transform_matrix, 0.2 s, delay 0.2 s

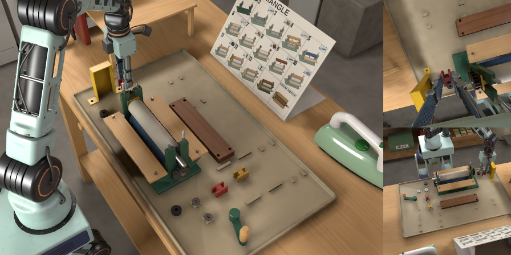R 418 302 135, -1 -1 -100, -1 -100 1, 25. Base. Camera -9 -695 1112, 37 55 -75, 83 -56 0
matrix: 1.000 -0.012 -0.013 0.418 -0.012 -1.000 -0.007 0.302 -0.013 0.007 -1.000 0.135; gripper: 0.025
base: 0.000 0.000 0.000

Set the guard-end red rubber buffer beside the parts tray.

matrix: 1.000 -0.004 -0.008 0.422 -0.004 -1.000 0.000 0.316 -0.008 0.000 -1.000 0.057; gripper: 0.000
